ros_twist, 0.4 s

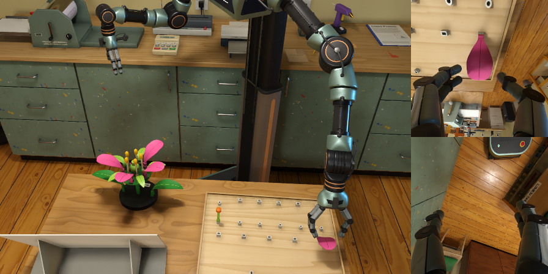R 481 -329 243, 0 0 -100, 0 100 0, 126, tips 0 -75 146, 12 74 147, -12 74 147. L 134 781 115, 18 31 -93, -86 52 0, 63, tips 0 41 145, 12 -40 147, -12 -40 147. Base. Camera 822 1311 1111, -35 -70 -62, -90 44 0

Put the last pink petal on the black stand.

right_twist: {linear: {x: 0.000, y: 0.000, z: 0.000}, angular: {x: 0.00, y: 0.00, z: 0.00}}
right_gripper: {position: 0.126}
right_thumb: {thumb_x: 0.000, thumb_y: 0.000, thumb_z: 0.000}
right_index: {index_x: 0.000, index_y: 0.000, index_z: 0.000}
right_middle: {middle_x: 0.000, middle_y: 0.000, middle_z: 0.000}
left_twist: {linear: {x: 0.007, y: 0.013, z: -0.043}, angular: {x: 0.00, y: 0.00, z: 0.00}}
left_gripper: {position: 0.064}
left_thumb: {thumb_x: 0.000, thumb_y: 0.000, thumb_z: 0.000}
left_index: {index_x: 0.000, index_y: 0.000, index_z: 0.000}
left_middle: {middle_x: 0.000, middle_y: 0.000, middle_z: 0.000}
cmd_vel: {linear: {x: 0.000, y: 0.000}, angular: {z: 0.000}}
